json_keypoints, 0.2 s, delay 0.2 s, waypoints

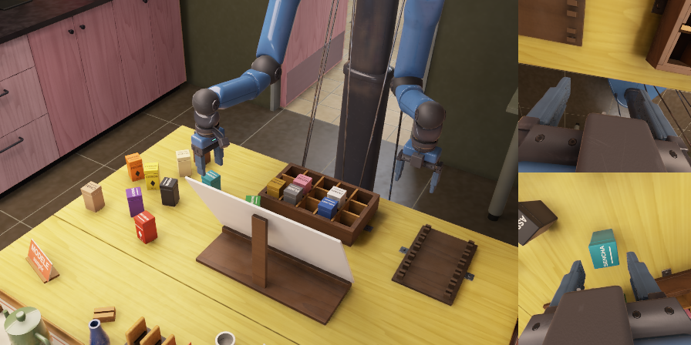R 552 -218 116, 0 0 -100, -99 17 0, 62. L 300 341 127, 0 0 -100, 0 -100 0, 94. Base. Camera 1581 624 1074, -67 -43 -60, -54 84 0
{"right": {"points": [552.1, -217.9, 236.3, 592.0, -225.1, 116.1, 511.1, -211.0, 116.4]}, "left": {"points": [300.3, 340.8, 246.9, 300.4, 283.9, 126.8, 300.6, 397.9, 126.9]}, "base": [0.0, 0.0, 0.000]}

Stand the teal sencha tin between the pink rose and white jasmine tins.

{"right": {"points": [550.9, -217.5, 204.7, 591.9, -224.2, 84.9, 510.9, -210.7, 84.5]}, "left": {"points": [299.8, 340.4, 247.1, 300.2, 283.9, 126.8, 300.6, 397.9, 127.4]}, "base": [-0.4, -0.1, 0.000]}
